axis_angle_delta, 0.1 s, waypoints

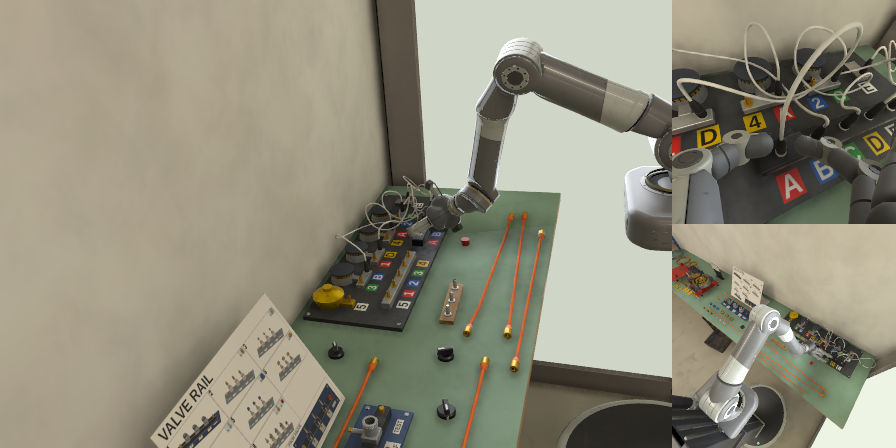R 714 -190 65, 72 -38 -58, -45 -89 4, 22, tips 0 -24 158, 30 123 158, 0 22 160, -30 124 158. Base. Camera 273 1548 1019, 33 -82 -46, -94 -32 -12

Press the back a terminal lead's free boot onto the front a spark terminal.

position: 0.0 0.0 0.1; rotation: 0.53 0.85 0.00 7.3; gripper: 2.3; thumb: 0.0 0.0 0.0; index: 0.0 0.1 -0.2; middle: 0.0 0.1 0.0; ring: 0.0 0.0 0.0
